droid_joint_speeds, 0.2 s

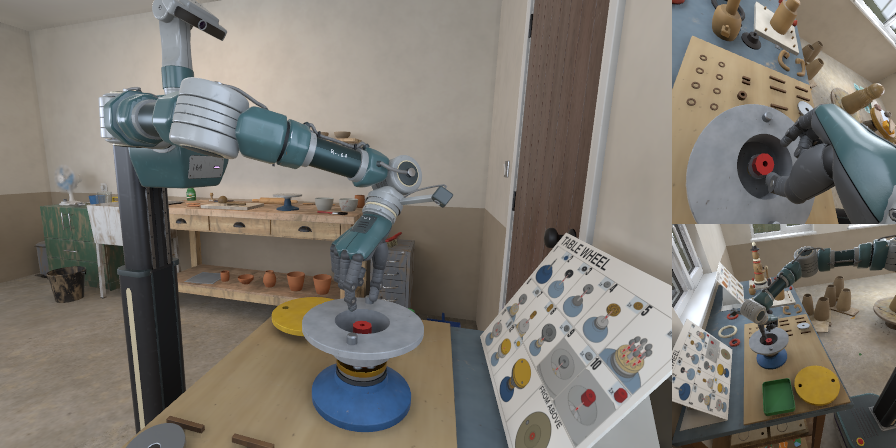R joints 86 27 -103 67 77 -109 156, 590 -225 187, -1 -1 -100, -44 -90 1, 23, tips 15 20 124, 15 73 125, 6 43 75, -10 40 66, -22 39 59. Torso joints 794. Base. Camera 701 -738 400, -29 94 -17, 95 30 1

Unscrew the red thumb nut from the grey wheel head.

[-0.22, -0.08, -0.02, -0.16, -0.11, 0.18, 0.00, 0.76, 0.000, 0.000, 0.000, 0.000, 0.000, 0.000, 0.000, 0.000, 0.000, 0.000, 0.000, 0.000, 0.000, 0.000, 0.000, 0.000, 0.000, 0.000, 0.00]
